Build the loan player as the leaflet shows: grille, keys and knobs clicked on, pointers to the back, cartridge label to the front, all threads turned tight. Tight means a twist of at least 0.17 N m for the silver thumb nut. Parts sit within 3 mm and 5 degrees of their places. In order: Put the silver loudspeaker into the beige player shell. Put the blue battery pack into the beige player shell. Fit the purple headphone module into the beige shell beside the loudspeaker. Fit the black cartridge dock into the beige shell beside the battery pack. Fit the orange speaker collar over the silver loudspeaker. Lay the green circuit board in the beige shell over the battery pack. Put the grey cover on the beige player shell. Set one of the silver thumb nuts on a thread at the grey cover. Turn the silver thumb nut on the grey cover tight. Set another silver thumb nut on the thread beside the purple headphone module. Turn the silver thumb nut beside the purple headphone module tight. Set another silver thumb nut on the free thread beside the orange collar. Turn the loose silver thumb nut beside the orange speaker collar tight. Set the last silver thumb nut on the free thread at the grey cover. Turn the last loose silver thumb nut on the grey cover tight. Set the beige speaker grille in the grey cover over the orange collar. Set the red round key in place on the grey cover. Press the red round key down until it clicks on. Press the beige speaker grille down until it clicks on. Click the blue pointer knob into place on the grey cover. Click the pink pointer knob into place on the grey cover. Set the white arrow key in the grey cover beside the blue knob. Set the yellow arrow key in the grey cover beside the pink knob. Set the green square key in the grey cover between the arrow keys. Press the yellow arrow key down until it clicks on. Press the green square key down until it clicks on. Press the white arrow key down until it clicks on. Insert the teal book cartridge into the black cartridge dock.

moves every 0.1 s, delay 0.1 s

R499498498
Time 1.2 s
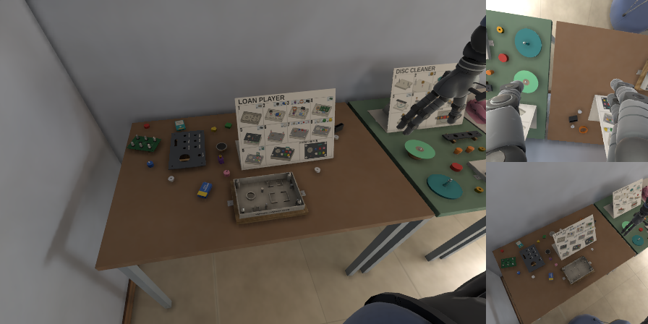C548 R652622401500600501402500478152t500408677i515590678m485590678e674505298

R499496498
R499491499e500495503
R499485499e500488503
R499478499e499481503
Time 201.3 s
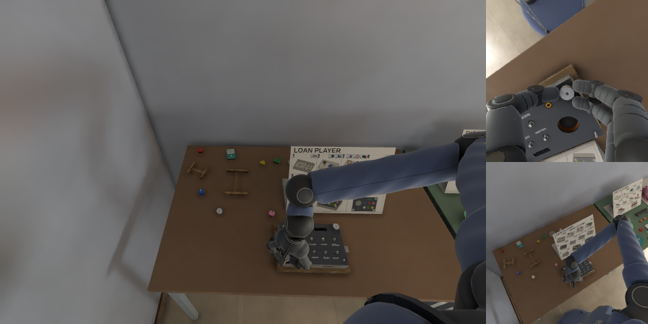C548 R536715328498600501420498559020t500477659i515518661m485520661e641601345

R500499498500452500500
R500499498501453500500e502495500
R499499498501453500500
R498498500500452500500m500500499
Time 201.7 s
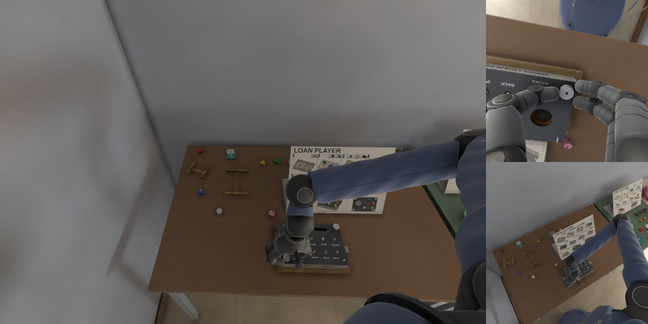C548 R536716328498600502401499484023t500476659i515522660m485522661e640600345

R499498499500452500500
R499499499500452500500e502493501
R499499499500452500500
R499499499500452500500
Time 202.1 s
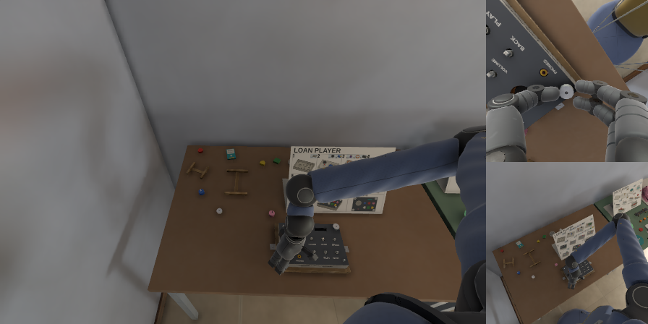C548 R536715328498600502428500430022t500477659i515522660m485521660e640598346

R500499498501452500500
R500498499501453500500e502495500
R499498499500453500500
R498499499500452500500
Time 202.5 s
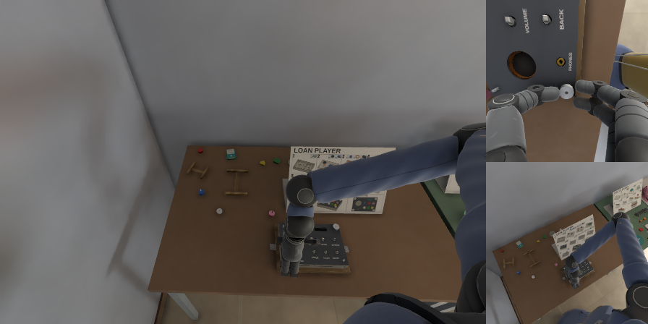C548 R536716328498600502491502400022t500477659i515522660m485521660e640597347

R499499499500452500500
R499499499501452500500e501494501
R499499499501452500500
R499499499500452500500
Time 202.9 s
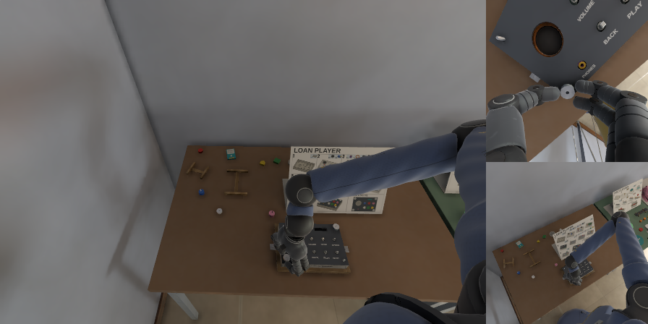C548 R536716329498600502565502424022t500477659i515522660m485521660e639596349

R500498498500452500500
R500498498500453500500e502495500
R499499499500453500500
R499499499500452500500
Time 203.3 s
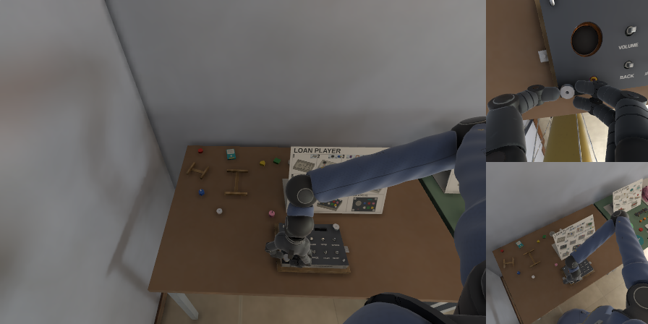C548 R536715328498600502599502483022t500477659i515522660m485521660e638594350

R499498499501452500500e501494501
R499498499501452500500
R499499499500452500500
R499499499500452500500
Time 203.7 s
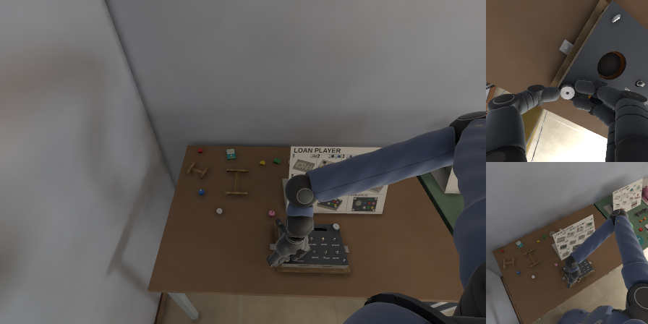C548 R536715329498600502590501544022t500477659i515522660m485521660e637593351

R499499499500452500500e502494501
R499499499500456500500
R499499499500472500500
hold
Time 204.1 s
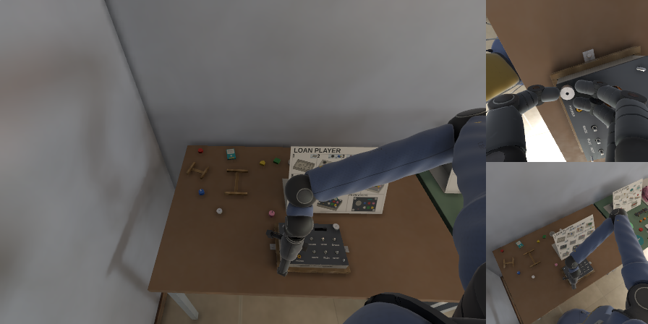C548 R536715329498600502533499594022t500477659i515522660m485521660e636591352

hold
hold
R500499499t500505500i500495500m500495500
hold
